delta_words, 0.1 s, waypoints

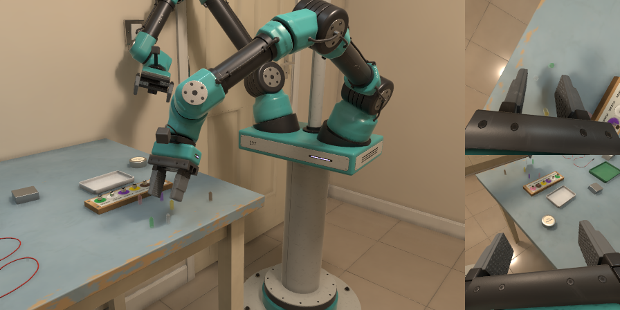R -256 205 1254, 5 40 -91, -95 -26 -17, 94. L -138 332 746, -22 82 -53, -92 0 39, 41. Camera 399, 0 32 95, 100 0 0

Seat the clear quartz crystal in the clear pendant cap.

R right 0 L right 1
